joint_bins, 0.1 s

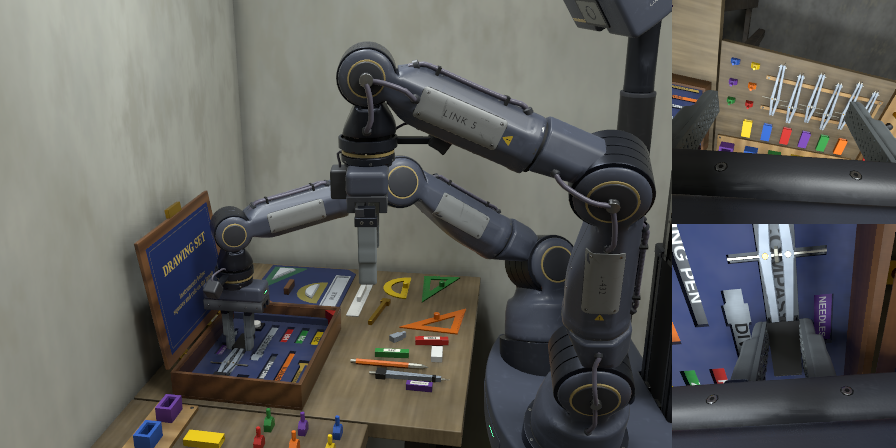R joints -20 63 -6 44 -13 80 119, 632 -47 24, 0 0 -100, 99 -15 -1, 26. L joints -4 5 4 62 -22 114 -1, 375 322 344, 0 0 -100, 0 100 0, 110. Torso joints 332. Base. Camera 341 1212 695, 8 -94 -33, -100 -8 -3

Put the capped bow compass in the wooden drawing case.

128 128 128 128 128 128 128 95 128 128 128 128 128 128 128 255 128 128 128 128
